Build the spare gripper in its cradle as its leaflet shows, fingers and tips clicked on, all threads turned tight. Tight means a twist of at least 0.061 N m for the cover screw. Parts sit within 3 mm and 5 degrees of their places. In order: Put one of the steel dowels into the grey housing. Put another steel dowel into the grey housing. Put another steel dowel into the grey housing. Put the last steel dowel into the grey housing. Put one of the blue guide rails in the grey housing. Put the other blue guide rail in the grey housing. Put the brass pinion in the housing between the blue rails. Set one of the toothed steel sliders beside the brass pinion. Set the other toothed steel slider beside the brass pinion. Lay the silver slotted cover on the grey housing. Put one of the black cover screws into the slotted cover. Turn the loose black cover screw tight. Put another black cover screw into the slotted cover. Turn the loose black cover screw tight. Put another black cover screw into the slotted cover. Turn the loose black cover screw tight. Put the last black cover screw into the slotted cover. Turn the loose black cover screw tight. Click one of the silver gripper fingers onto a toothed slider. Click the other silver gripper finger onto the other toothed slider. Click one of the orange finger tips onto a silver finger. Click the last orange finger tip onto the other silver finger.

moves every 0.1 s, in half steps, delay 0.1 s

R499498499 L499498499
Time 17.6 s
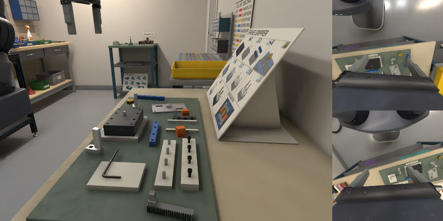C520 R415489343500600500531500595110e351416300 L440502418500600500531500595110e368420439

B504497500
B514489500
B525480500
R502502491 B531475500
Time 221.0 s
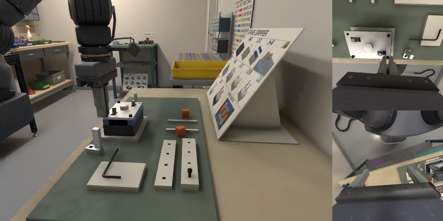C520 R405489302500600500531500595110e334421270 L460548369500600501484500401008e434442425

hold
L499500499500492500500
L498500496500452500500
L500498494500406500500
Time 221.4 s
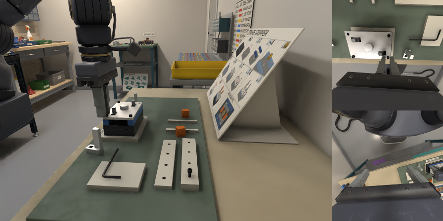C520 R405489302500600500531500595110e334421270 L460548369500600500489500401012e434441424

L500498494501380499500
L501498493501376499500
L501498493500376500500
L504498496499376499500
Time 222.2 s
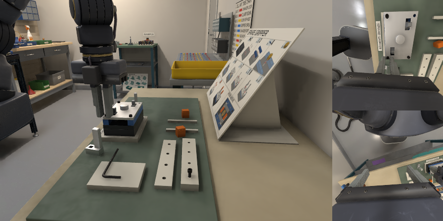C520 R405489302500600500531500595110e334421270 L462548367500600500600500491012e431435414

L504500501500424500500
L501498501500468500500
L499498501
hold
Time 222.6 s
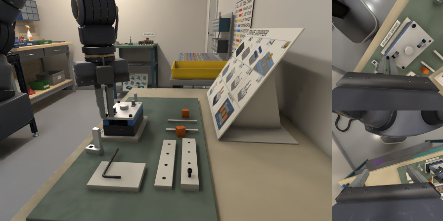C520 R405489302500600500531500595110e334421270 L463548367500600500590500544007e431433411

hold
L497498500501508499500
L494498500501548499500
L492498501500594500500
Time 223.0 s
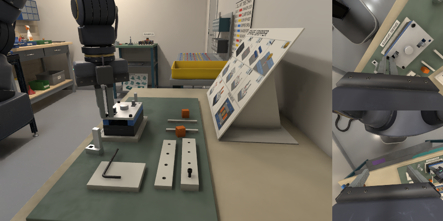C520 R405489302500600500531500595110e334421270 L463548367500600500594500533007e431433412

L492498501500620500500
L492498503500622500500
L492498503500622500500
L493498505500622500500e510520531
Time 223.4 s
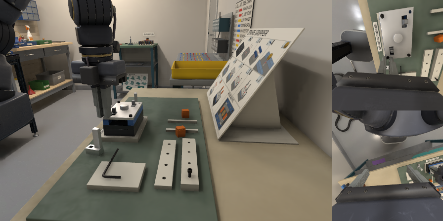C520 R405489302500600500531500595110e334421270 L461548367500600500591500459007e432435416

L495498506500624500500
L496498507500624500500
L498498509501622499500
L499498507501612499510
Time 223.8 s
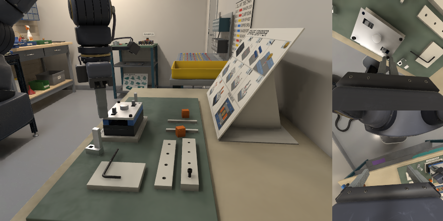C520 R405489302500600500531500595110e334421270 L460548368500600500527500404007e433439422

L499498504500574500505
hold
hold
hold
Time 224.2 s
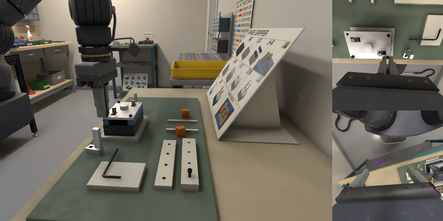C520 R405489302500600500531500595110e334421270 L460548369500600500484500401011e434441425

hold
L499500501500492500500
L499500499500452500500
L500498494501406499500
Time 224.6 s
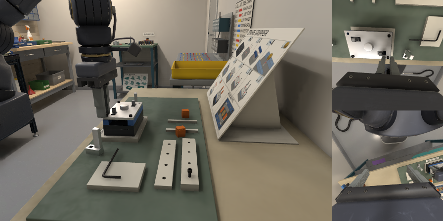C520 R405489302500600500531500595110e334421270 L460548369500600500489500401012e434441425

L499496492501384499500
L501498493499378499500e494486476
L501500496499378499500
L503498497500378500500
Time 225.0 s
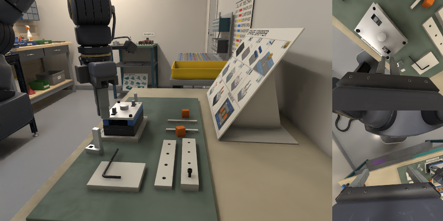C520 R405489302500600500531500595110e334421270 L461548368500600500565500424012e433438420

L504498496500376500500
L505498497500376500500
L506498500500376500500
L504498501500386500488
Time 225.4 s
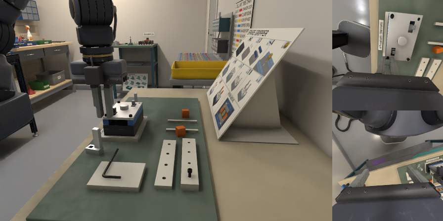C520 R405489302500600500531500595110e334421270 L462548367500600500600500501012e431435414

L501498501500424500500
hold
L500498500500496500500
hold
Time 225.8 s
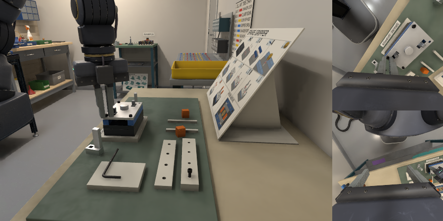C520 R405489302500600500531500595110e334421270 L463548367500600500590500544007e430433411

hold
L497500500500508500500
L496500499500548500500
L493500499500594500500e510514525
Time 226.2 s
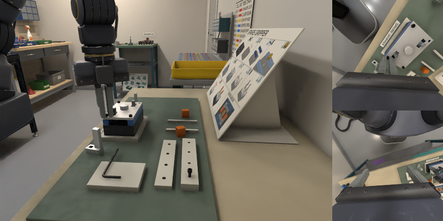C520 R405489302500600500531500595110e334421270 L463548367500600500592500540006e430433411

L492500501500620500500
L490500502500622500500
L492500503500622500500
L493500505499624501500
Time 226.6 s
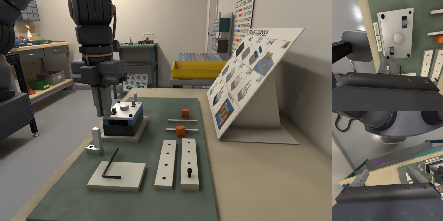C520 R405489302500600500531500595110e334421270 L461548367500600501592500461006e432436416

L495500506499626501500
L495500506500624500500
L496500507500622500500
L499500507500616500510
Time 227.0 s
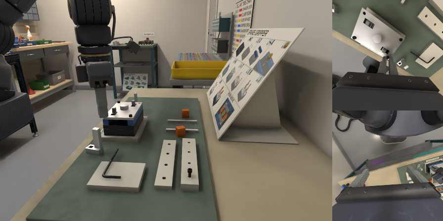C520 R405489302500600500531500595110e334421270 L460548368500600500529500404006e433439421

L499500504500578500506
Le504510514
hold
L499500501499500499500
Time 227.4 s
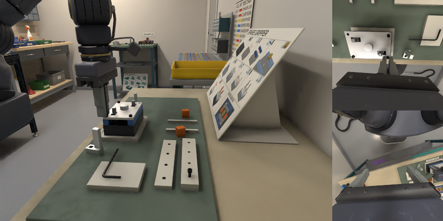C520 R405489302500600500531500595110e334421270 L460548369500600501484501401012e434441425

hold
hold
hold
hold
L498498496500452500500
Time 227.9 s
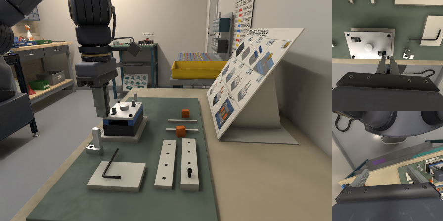C520 R405489302500600500531500595110e334421270 L460548369500600500484500401012e434442426

L498498493500402500500
L499498492500378500500
L501498493500378500500
L504498496500376500500
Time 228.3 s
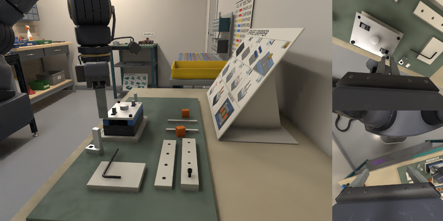C520 R405489302500600500531500595110e334421270 L460548368500600500537500407012e433439422

L504498496500376500500
L504500498500378500500
L504500498500380500500
L504498501500376500500
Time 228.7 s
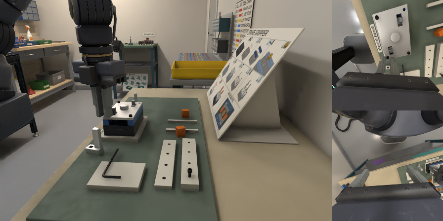C520 R405489302500600500531500595110e334421270 L462548367500600500595500469012e432436416

L504498501500382500488
L503498500500424500500
L500498500500470500500
hold
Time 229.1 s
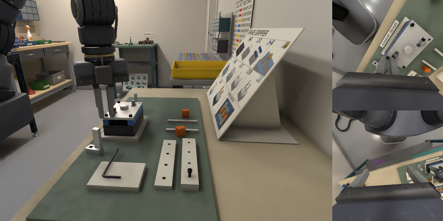C520 R405489302500600500531500595110e334421270 L463548367500600500591500542008e430433411

L499498501500508500500e505504507
L496500499500550500500e508510515
L493500499500594500500
L492500501500620500500
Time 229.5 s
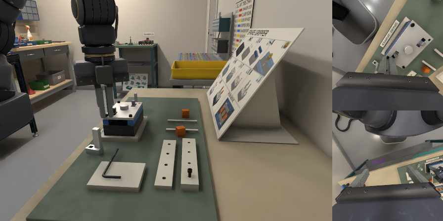C520 R405489302500600500531500595110e334421270 L462548367500600500594500533007e431434412

L490500502500624500500
L492500503500626500500
L493500505500624500500
L495500506500626500500
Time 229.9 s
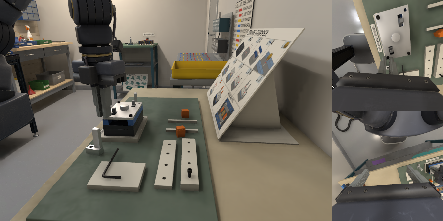C520 R405489302500600500531500595110e334421270 L461548367500600500587500451007e432436417

L495500506500626500500
L495500506500624500500e509522532
L496500507500616500500
L498500506500574500500
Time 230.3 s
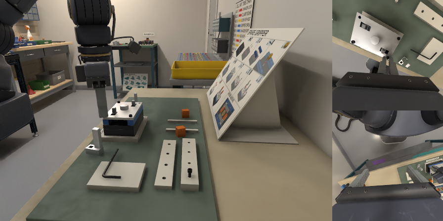C520 R405489302500600500531500595110e334421270 L460548368500600501517501401007e434440423

L497500503500532500500
hold
hold
L497500500500500500510
L497500500500500500509
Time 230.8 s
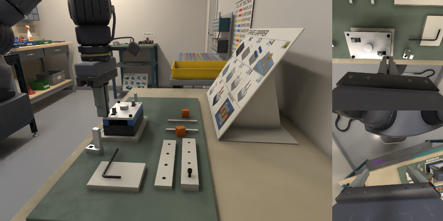C520 R405489302500600500531500595110e334422270 L460548369500600500484500401006e434442425

hold
hold
hold
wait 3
L499486501
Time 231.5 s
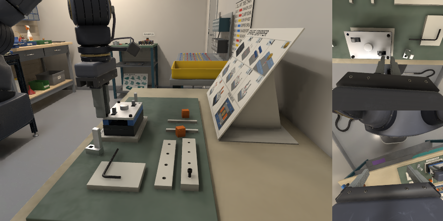C520 R405489302500600500531500595110e334422270 L460548369500600500484500401015e434442425

L500472500500498500500
L503448497500494500500
L508434491500484500505
L528444471500454500500
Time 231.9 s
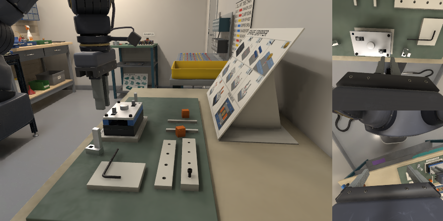C520 R405489302500600500531500595110e334422270 L461541369500600500487500401015e431439426

L548472455500422500500
L560490444500404500500
L560496444500400500500
L562496442500398500500
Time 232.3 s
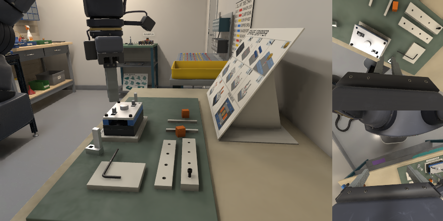C520 R405489302500600500531500595110e334422270 L471535359500600500541500409020e433438419

L560498444500400500500
L562498442501400499500e537524440
L563500441500398497500
L562500442499398499500
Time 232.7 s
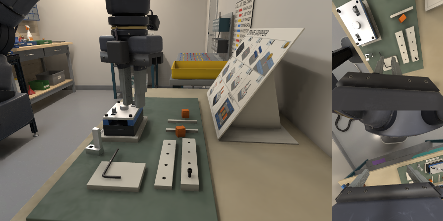C520 R405489302500600500531500595110e334421270 L484535348499600501590501457020e442443407

L562498442499398499500
L560498444500400500500
L562502445501400499500
L562516445501400499500
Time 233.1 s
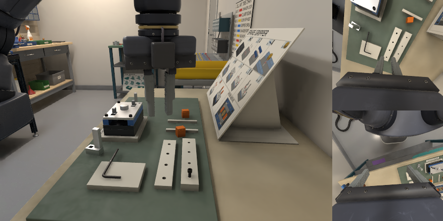C520 R405489302500600500531500595110e334421270 L497535336499600500596501528020e447448392

L559530445499404499500
L546550458499424499500
L532564470499446499500
L516558485500470497500
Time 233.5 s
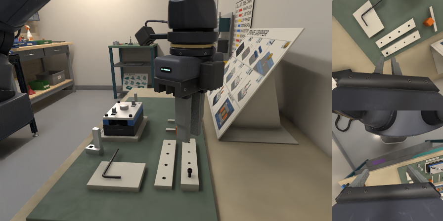C520 R405489302500600500531500595110e334421270 L508543326499600500563500578020e452459377

L507538495
L499516501500498500500
hold
L499500501
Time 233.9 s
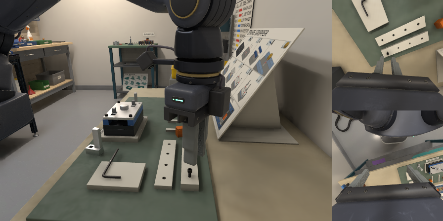C520 R405489302500600500531500595110e334421270 L510550324500600500555500583020e454465373

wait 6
L497512500
L497526500
L499536501
L499532501
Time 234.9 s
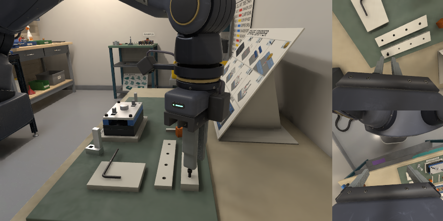C520 R405489302500600500531500595110e334421270 L510553324500600500556500583020e455467373

L499520501
hold
hold
L499498501499500499480
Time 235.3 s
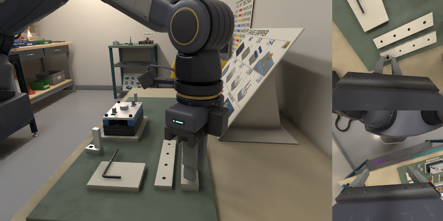C520 R405489302500600500531500595110e334421270 L510557324500600500556500583020e455469372

hold
hold
hold
hold
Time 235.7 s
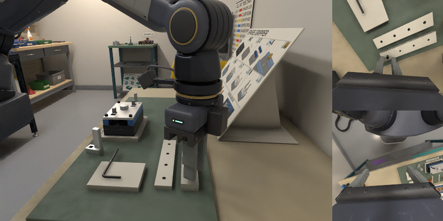C520 R405489302500600500531500595110e334421270 L510557324500600500556500583015e455469373

hold
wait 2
L497486500
L497472500
L497458500
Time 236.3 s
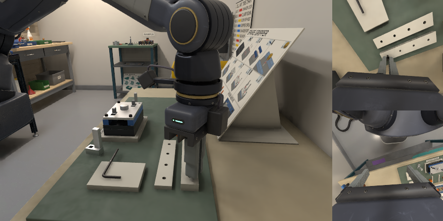C520 R405489302500600500531500595110e334421270 L510557324500600500556500583007e455468373

L496448504500498500500e495480509
L491442516500484500500e491468519
L485442532500466500500
L475454558500440500500
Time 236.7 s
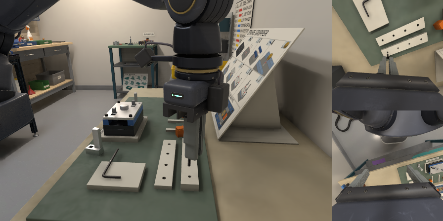C520 R405489302500600500531500595110e334422270 L509547325500600500552500585007e453463375

L464470580501418501500
L457486593501404501500
L456494595500400500500
L456496598500398500500
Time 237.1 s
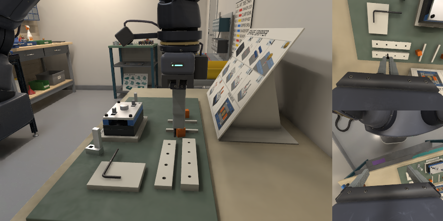C520 R405489302500600500531500595110e334422270 L503540339500600500503500600007e447449384

L456496595500400500500
L455498596500398500500
L456498595500398500500
L456498595500398500500
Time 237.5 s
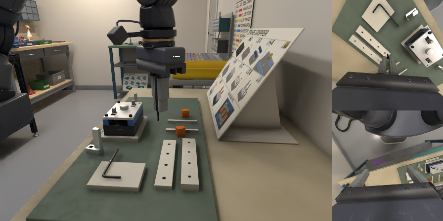C520 R405489302500600500531500595110e334421270 L494540359501600500436500577007e438438393

L457498593500400500500e461468532
L455500596500400500500
L459500592500404500500
L462498582500414500500
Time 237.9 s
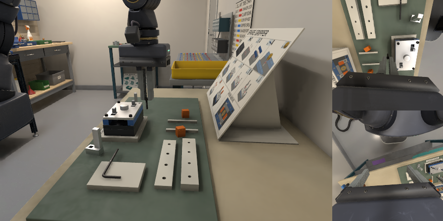C520 R405489302500600500531500595110e334421270 L485540378501600500401501516007e429431399

L468498566501430501500
L476498545501450501500
L486498528500468500500
L492498515500484500500
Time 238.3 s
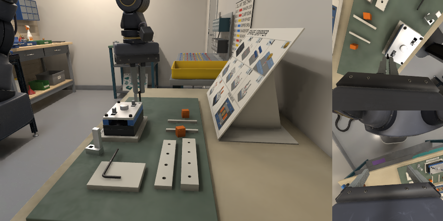C520 R405489302500600500531500595110e334421270 L479540392500600501406500465007e424427402

hold
hold
hold
hold
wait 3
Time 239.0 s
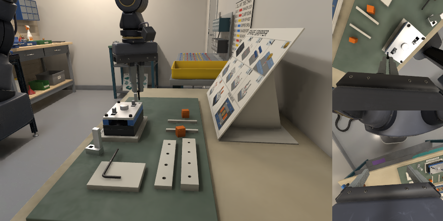C520 R405489302500600500531500595110e334421270 L478540394500600501409500458007e423427403

hold
L500504500
L500508500
L499512501
L497510500
L497510500
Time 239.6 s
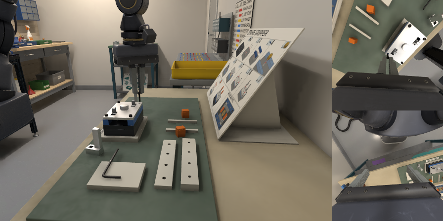C520 R405489302500600500531500595110e334421270 L479542394500600501409500459007e424427402

L497508500
hold
hold
hold
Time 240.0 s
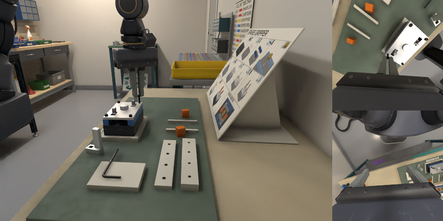C520 R405489302500600500531500595110e334421270 L478544394500600501409500458007e425428402

L499506499
L499516499
L497520500
L497526503500508500500
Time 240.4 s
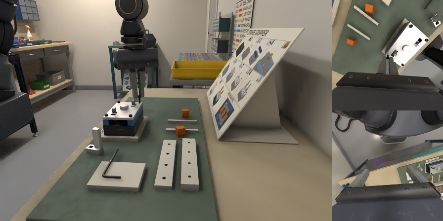C520 R405489302500600500531500595110e334421270 L479544394501600500409501458008e426428402

L499522504501550501500
L502516507501594501500
L503510505501618501500
R499498501 L504508504501626501500
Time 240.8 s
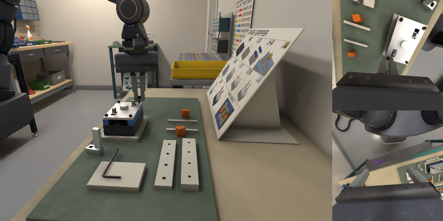C520 R405489302500600500531500595110e334421270 L480547394501600500400501499007e428430404

L504508501501626501500
L506506500501626501500e512516535
L504506498500624500500
L503506497500624500500
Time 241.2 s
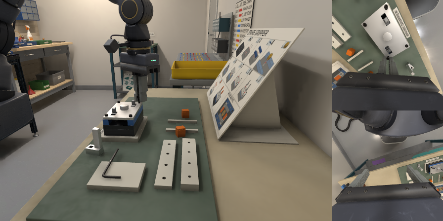C520 R405489302500600500531500595110e334421270 L481547393500600500445500583007e429433413

L500504494500624500500
L500502494501618499510
L498498496501574499506
L499498499500528500500
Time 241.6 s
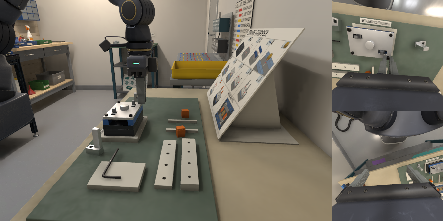C520 R405489302500600500531500595110e334421270 L481548392500600500517500599015e430435417

hold
L499500501500500500500
L497498500
L497498500500492500500
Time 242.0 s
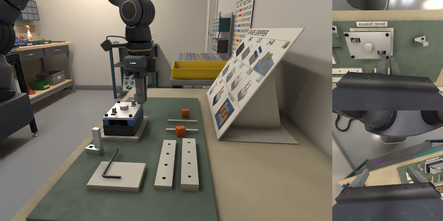C520 R405489302500600500531500595110e334421270 L481548392500600500519500598013e430435417

L497498503500450500500
L498500506500406500500
L498498506500382500500
L496498507501378499500
